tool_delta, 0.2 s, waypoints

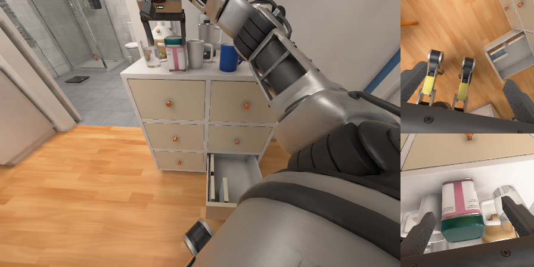R -111 77 552, -4 87 48, -100 -1 -8, 96. L -195 -12 225, 0 100 0, 74 0 67, 110. Camera 891, 0 68 73, 100 0 0

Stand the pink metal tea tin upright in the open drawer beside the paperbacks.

R460490499506501509500 L500500500
